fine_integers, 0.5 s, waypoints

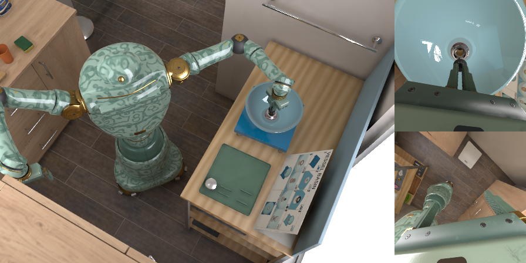R 344 -453 374, 0 0 -100, 0 -100 0, 110. L 307 631 216, -1 0 -100, 99 14 -1, 10. Base. Camera 971 -50 1808, -38 17 -91, 36 93 2
34435,-45331,37352,-31411,-42,-6,11000,30691,63124,21612,-20631,-23641,57,1010,0,0,0

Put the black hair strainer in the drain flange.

34446,-45347,37339,-31417,-41,-4,11000,29530,65641,18933,-20606,-23616,-12,22,-5,4,1
